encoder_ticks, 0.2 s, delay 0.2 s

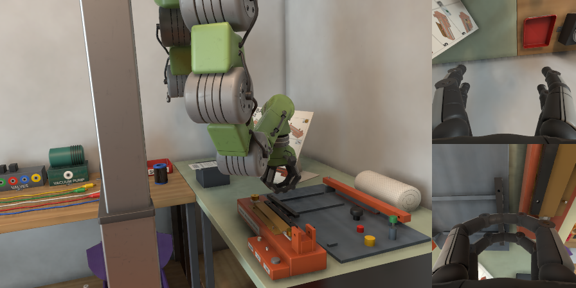R joints -51 -7 34 80 134 127 3, 340 119 77, 5 6 -100, -100 -3 -5, 0, tips 19 -6 130, 18 4 130, -18 5 130, -18 -5 130. L joints 80 23 61 38 129 136 42, 184 770 329, 5 25 -97, -99 12 -2, 126, tips 18 74 147, 18 -74 147, -18 -74 147, -18 74 147. Torso joints 813. Base. Camera -116 -852 472, 25 94 -22, 96 -27 -6
1471,1963,2436,2954,3578,3496,2086,0,19,-6,130,18,4,130,-18,5,130,-18,-5,130,2956,2311,2744,2475,3517,3594,2528,126,18,74,147,18,-74,147,-18,-74,147,-18,74,147,813,0,0,2048

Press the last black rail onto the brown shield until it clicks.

1467,2062,2387,2845,3595,3474,2097,0,19,-7,129,18,4,129,-18,4,128,-18,-3,129,2956,2305,2750,2476,3515,3598,2525,126,18,74,147,18,-74,147,-18,-74,147,-18,74,147,813,0,0,2048
